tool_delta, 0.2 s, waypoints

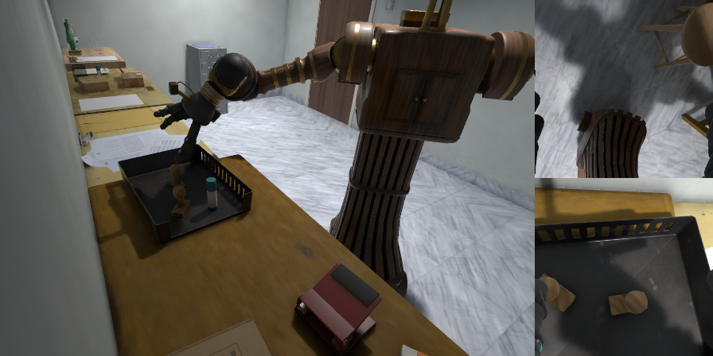R -231 324 710, -65 74 -16, -48 -24 85, 126, tips 0 -71 146, 23 98 133, 0 74 146, -23 102 129. L 773 238 552, -17 95 -25, -97 -21 -14, 126, tips 0 76 145, 23 -74 147, 0 -74 147, -23 -74 147. Camera 1285, 2 51 86, 100 -5 0

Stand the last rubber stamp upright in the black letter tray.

R522490489503502497500t500496499i500504496m500501500r500500500 L500500500
